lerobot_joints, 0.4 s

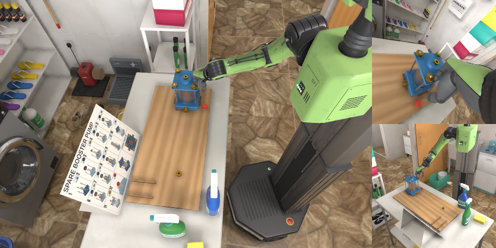R joints -10 37 123 -101 78, 371 -386 210, 0 0 -100, 39 -92 0, 24, tips 15 22 125, 14 79 126, 6 44 74, -10 40 66. Torso joints 909. Base. Camera 531 427 1169, -5 -54 -84, -98 19 -7
{"j1.pos": -10.4, "j2.pos": 36.6, "j3.pos": 123.1, "j4.pos": -101.2, "j5.pos": 77.5, "grip.pos": 25, "thumb_x.pos": 15.2, "thumb_y.pos": 22.1, "thumb_z.pos": 124.7, "index_x.pos": 13.8, "index_y.pos": 79.0, "index_z.pos": 125.9, "middle_x.pos": 6.4, "middle_y.pos": 43.7, "middle_z.pos": 74.5, "ring_x.pos": -9.7, "ring_y.pos": 39.9, "ring_z.pos": 65.6, "t1.pos": 908.7, "forward.pos": 0.0, "left.pos": 0.0, "turn_left.pos": 0.0}

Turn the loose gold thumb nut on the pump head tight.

{"j1.pos": -5.7, "j2.pos": 36.3, "j3.pos": 117.4, "j4.pos": -100.8, "j5.pos": 77.1, "grip.pos": 20, "thumb_x.pos": 15.4, "thumb_y.pos": 22.4, "thumb_z.pos": 124.8, "index_x.pos": 14.8, "index_y.pos": 68.9, "index_z.pos": 124.7, "middle_x.pos": 6.4, "middle_y.pos": 44.0, "middle_z.pos": 74.1, "ring_x.pos": -9.8, "ring_y.pos": 39.9, "ring_z.pos": 65.7, "t1.pos": 908.7, "forward.pos": 0.1, "left.pos": 0.0, "turn_left.pos": 0.0}
